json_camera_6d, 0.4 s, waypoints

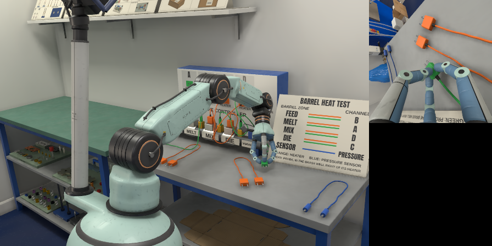R 314 145 1446, -3 92 -39, 15 39 91, 11, tips 0 -3 143, 17 7 145, -17 7 145. Base. Camera 1443, -7 -95 -30
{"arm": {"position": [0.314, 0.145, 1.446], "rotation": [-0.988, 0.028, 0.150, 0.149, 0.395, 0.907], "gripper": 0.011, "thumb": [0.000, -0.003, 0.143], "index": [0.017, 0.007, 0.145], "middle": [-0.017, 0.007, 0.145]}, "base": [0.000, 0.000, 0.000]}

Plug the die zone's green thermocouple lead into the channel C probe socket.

{"arm": {"position": [0.282, 0.066, 1.459], "rotation": [-0.986, 0.091, -0.140, -0.106, 0.310, 0.945], "gripper": 0.000, "thumb": [0.000, 0.006, 0.138], "index": [-0.010, -0.003, 0.128], "middle": [0.010, -0.003, 0.129]}, "base": [0.000, 0.000, 0.000]}
